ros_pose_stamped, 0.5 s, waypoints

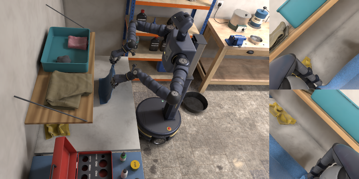R 563 19 1019, 25 9 -96, 91 31 26, 0, tips 13 40 125, 18 48 125, 4 52 125, -13 47 122, -28 49 109. L 560 264 1019, 25 -4 -97, -96 14 -26, 0, tips 14 -38 125, 22 -53 127, 4 -52 126, -12 -47 121, -27 -49 110. Base. Camera 673 1385 2204, -16 -66 -73, -99 9 13
right_pose: {position: {x: 0.5626, y: 0.0192, z: 1.0191}, orientation: {x: 0.577, y: 0.806, z: 0.108, w: 0.077}}
right_gripper: {position: 0.0000}
right_thumb: {thumb_x: 0.0131, thumb_y: 0.0400, thumb_z: 0.1247}
right_index: {index_x: 0.0179, index_y: 0.0477, index_z: 0.1245}
right_middle: {middle_x: 0.0043, middle_y: 0.0523, middle_z: 0.1252}
right_ring: {ring_x: -0.0129, ring_y: 0.0471, ring_z: 0.1220}
right_little: {little_x: -0.0279, little_y: 0.0489, little_z: 0.1095}
left_pose: {position: {x: 0.5602, y: 0.2639, z: 1.0191}, orientation: {x: -0.648, y: 0.751, z: -0.097, w: 0.084}}
left_gripper: {position: 0.0001}
left_thumb: {thumb_x: 0.0142, thumb_y: -0.0375, thumb_z: 0.1253}
left_index: {index_x: 0.0225, index_y: -0.0531, index_z: 0.1265}
left_middle: {middle_x: 0.0041, middle_y: -0.0522, middle_z: 0.1261}
left_ring: {ring_x: -0.0124, ring_y: -0.0469, ring_z: 0.1214}
left_little: {little_x: -0.0272, little_y: -0.0489, little_z: 0.1096}
base: {forward: 0.0000, left: 0.0000, turn_left: 0.000}

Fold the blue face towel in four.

right_pose: {position: {x: 0.5589, y: 0.0123, z: 1.0287}, orientation: {x: 0.582, y: 0.802, z: 0.107, w: 0.080}}
right_thumb: {thumb_x: 0.0173, thumb_y: 0.0634, thumb_z: 0.1154}
right_index: {index_x: 0.0193, index_y: 0.0361, index_z: 0.1198}
right_middle: {middle_x: 0.0047, middle_y: 0.0468, middle_z: 0.1227}
right_ring: {ring_x: -0.0129, ring_y: 0.0470, ring_z: 0.1219}
right_little: {little_x: -0.0278, little_y: 0.0488, little_z: 0.1094}
left_pose: {position: {x: 0.5554, y: 0.2573, z: 1.0286}, orientation: {x: -0.643, y: 0.755, z: -0.095, w: 0.086}}
left_gripper: {position: 0.0000}
left_thumb: {thumb_x: 0.0173, thumb_y: -0.0642, thumb_z: 0.1144}
left_index: {index_x: 0.0201, index_y: -0.0381, index_z: 0.1204}
left_middle: {middle_x: 0.0046, middle_y: -0.0443, middle_z: 0.1222}
left_ring: {ring_x: -0.0124, ring_y: -0.0471, ring_z: 0.1211}
left_little: {little_x: -0.0271, little_y: -0.0489, little_z: 0.1096}
base: {forward: 0.0001, left: 0.0000, turn_left: 0.000}
